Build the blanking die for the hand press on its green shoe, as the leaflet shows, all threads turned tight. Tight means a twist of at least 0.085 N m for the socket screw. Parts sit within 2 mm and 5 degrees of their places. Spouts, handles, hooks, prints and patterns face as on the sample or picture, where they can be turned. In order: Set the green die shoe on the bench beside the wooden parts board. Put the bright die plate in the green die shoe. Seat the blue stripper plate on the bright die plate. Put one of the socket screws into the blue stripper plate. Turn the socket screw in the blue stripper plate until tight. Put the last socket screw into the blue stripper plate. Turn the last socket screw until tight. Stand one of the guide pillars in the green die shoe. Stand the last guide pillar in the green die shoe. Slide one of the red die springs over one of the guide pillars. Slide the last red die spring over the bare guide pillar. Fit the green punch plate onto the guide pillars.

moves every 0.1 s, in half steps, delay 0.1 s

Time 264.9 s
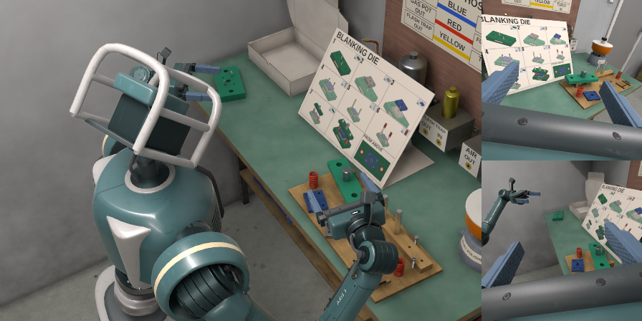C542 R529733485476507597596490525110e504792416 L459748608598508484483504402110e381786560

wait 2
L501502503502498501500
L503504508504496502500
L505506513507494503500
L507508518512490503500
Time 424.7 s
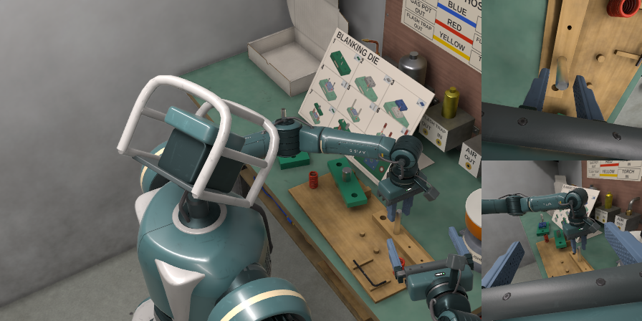C542 R566733446492507599599490509110e530792382 L573794513500600500409500458034e505747542

L500500500
hold
L500500500500500500466
hold
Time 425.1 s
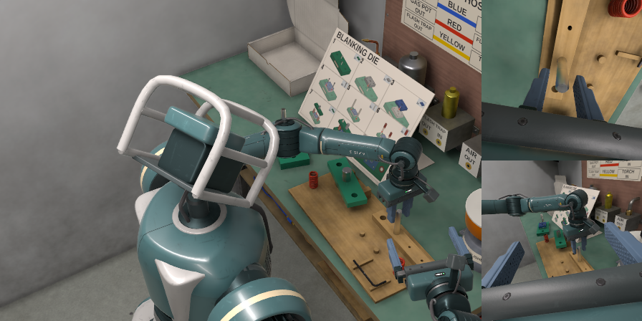C542 R566733446492507599599490509110e530792382 L573795513500600501409500458033e504747542

hold
hold
hold
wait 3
L500476500
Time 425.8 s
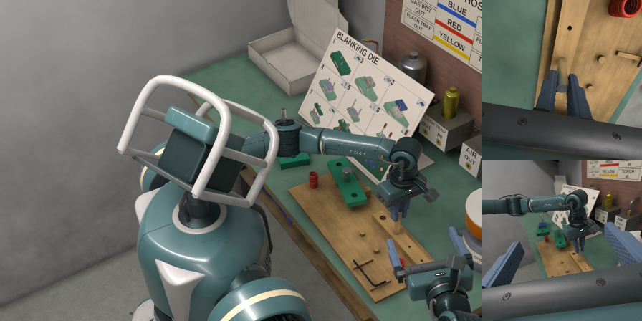C542 R566733446492507599599490509110e530792382 L573795513500600500409500458015e504747542

L500450504501500498500
L498432521503500488500
L492430544506500476500
L483450575506500470500
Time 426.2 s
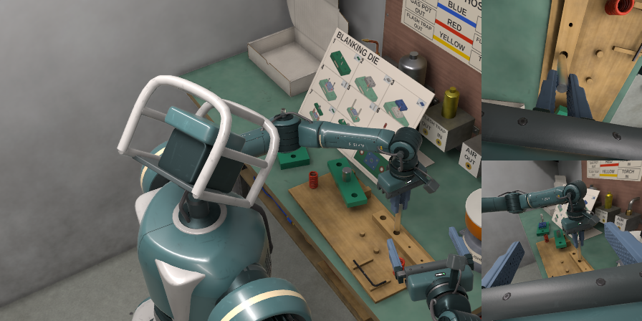C542 R566733446492507599599490509110e530792382 L573786515503600501409504458015e503743545

L475474596508500471500
L468490602511498474500
L461496598513498479500
L452496595516498483500
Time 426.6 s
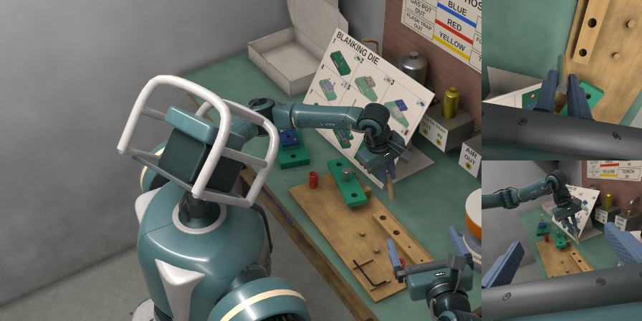C542 R566733446492507599599490509110e530792382 L568778535525596508413526459015e488742561

L446496592516498487500
L442496591514498493500
L437496588512498498500
L434496585507498503500
